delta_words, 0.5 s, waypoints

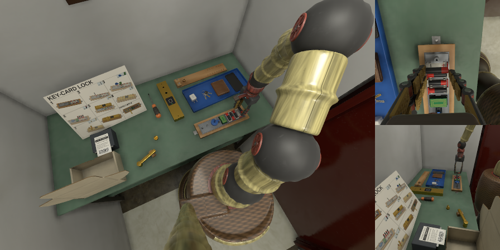R 308 846 457, 0 100 0, 40 0 -91, 49. Base. Camera 938, -1 92 39, 100 1 0

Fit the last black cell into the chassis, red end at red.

R left 1 down 22 away 1 close 4
